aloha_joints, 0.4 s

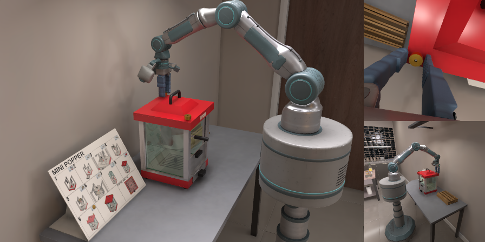R joints -8 47 73 0 60 -6, 698 91 362, 0 0 -100, -25 97 0, 38. Torso joints 310. Base. Camera -487 1380 959, 59 -71 -39, -77 -64 0
[-0.136, 0.818, 1.273, -0.002, 1.043, -0.113, 0.42, 0.310, 0.000, 0.000, 0.000]

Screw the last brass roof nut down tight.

[-0.122, 0.788, 1.329, -0.002, 1.023, -1.056, 0.42, 0.310, 0.000, 0.000, 0.000]
